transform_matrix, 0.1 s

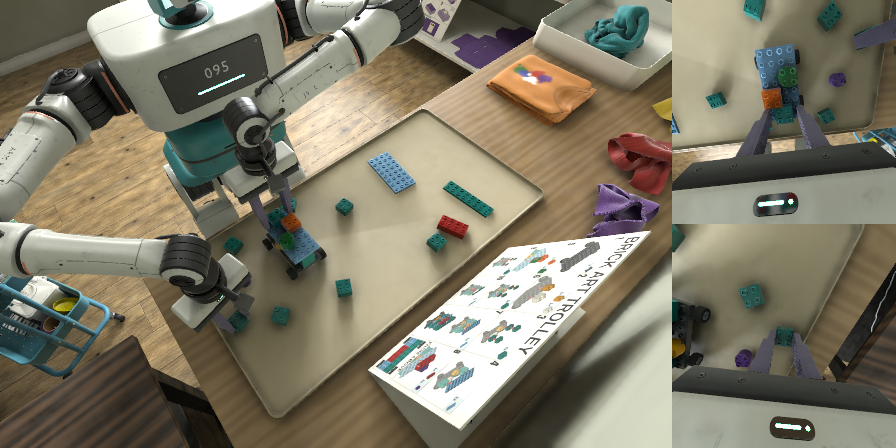R 466 -205 31, 0 0 -100, 31 -95 0, 30. L 342 -27 103, 0 0 -100, 8 -100 0, 48. Base. Camera 804 -149 761, -47 27 -84, 56 83 -5
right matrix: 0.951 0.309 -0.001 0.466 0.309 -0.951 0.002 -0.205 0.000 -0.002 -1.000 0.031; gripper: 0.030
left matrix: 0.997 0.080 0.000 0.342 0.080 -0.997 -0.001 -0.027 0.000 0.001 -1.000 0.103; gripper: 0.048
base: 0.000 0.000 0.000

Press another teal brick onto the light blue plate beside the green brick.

right matrix: 0.951 0.309 -0.002 0.466 0.309 -0.951 0.003 -0.205 -0.001 -0.004 -1.000 0.040; gripper: 0.000
left matrix: 0.998 0.062 0.000 0.342 0.062 -0.998 -0.002 -0.026 0.000 0.002 -1.000 0.125
